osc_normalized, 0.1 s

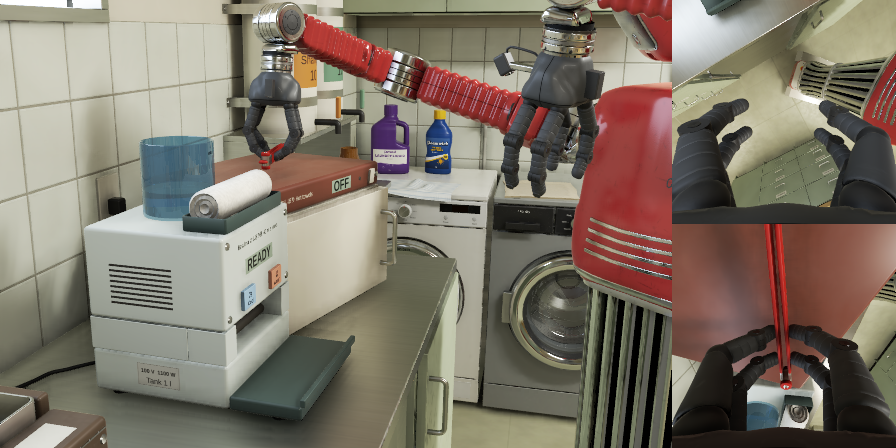R 544 -469 310, 10 6 -99, -78 63 -4, 8, tips 18 -13 144, 18 11 143, -18 12 144, -18 -12 144. L 440 115 359, -5 -16 -99, -96 -26 9, 78, tips 19 47 146, 18 -47 147, -18 -47 146, -18 46 146. Camera 1122 782 527, -48 -84 -25, -87 50 0

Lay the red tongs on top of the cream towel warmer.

[0.003, 0.002, -0.044, 0.000, 0.000, 0.000, 1.00, 0.000, 0.000, 0.000, 0.000, 0.000, 0.000, 0.000, 0.000, 0.000, 0.000, 0.000, 0.000, 0.000, 0.000, 0.000, 0.000, 0.000, 0.000, -0.23, 0.000, 0.000, 0.000, 0.000, 0.000, 0.000, 0.000, 0.000, 0.000, 0.000, 0.000, 0.000]
